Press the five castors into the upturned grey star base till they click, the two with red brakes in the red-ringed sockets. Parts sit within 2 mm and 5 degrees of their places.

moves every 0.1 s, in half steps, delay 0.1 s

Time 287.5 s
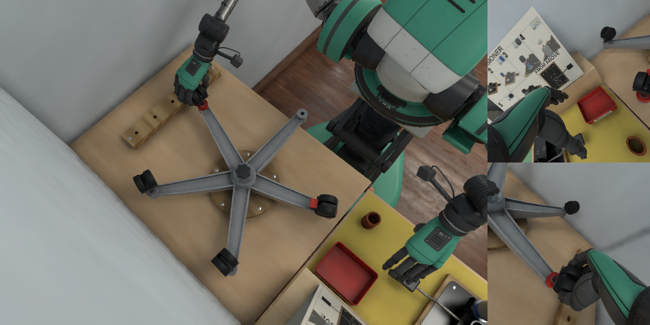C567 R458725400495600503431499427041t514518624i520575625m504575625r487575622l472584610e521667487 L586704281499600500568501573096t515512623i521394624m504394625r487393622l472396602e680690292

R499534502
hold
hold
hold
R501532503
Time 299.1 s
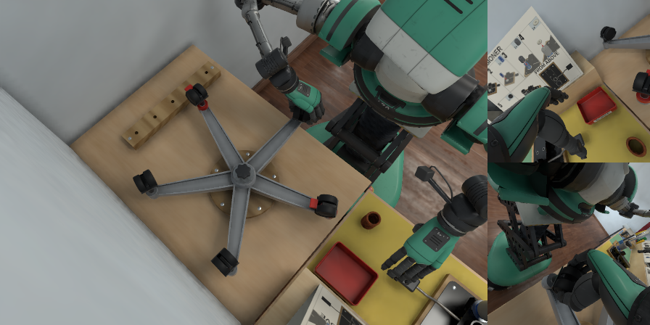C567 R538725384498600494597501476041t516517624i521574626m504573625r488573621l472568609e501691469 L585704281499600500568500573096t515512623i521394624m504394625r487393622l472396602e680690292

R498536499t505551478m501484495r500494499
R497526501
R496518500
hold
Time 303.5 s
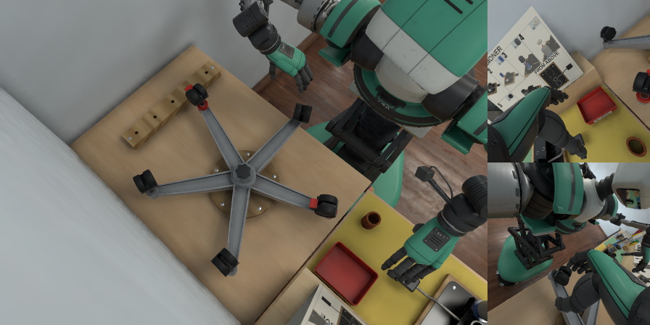C567 R525699396498600494597501476064t515507624i521586625m504586625r488587622l472589609e504687474 L585704281499600500568500573096t515512623i521394624m504394625r487393622l472396602e680690292

hold
hold
hold
hold
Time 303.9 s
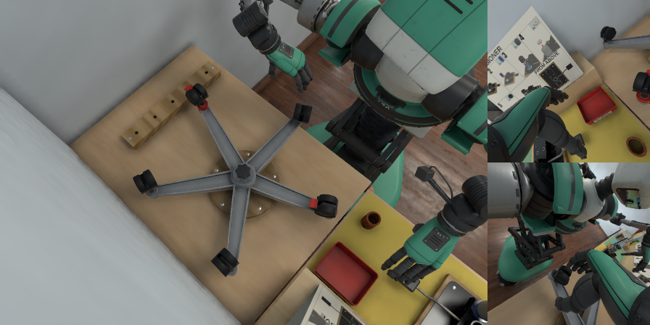C567 R525699396498600495597501476064t515507624i521586625m504586625r488587622l472589609e504687474 L585704281499600500568500573096t515512623i521394624m504394625r487393622l472396602e680690292

hold
hold
hold
hold
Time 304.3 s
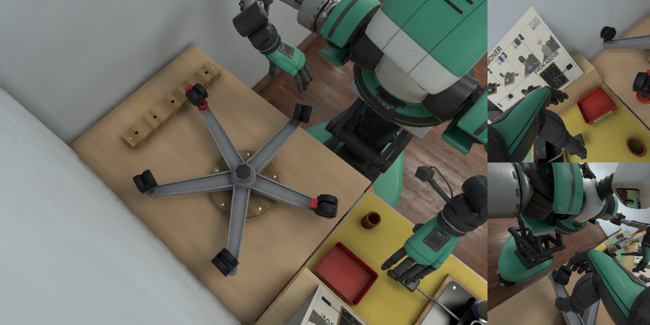C567 R525699396498600495597501476064t515507624i521586625m504586625r488587622l472589609e504687474 L585704281499600500568500573096t515512623i521394624m504394625r487393622l472396602e680690292

done
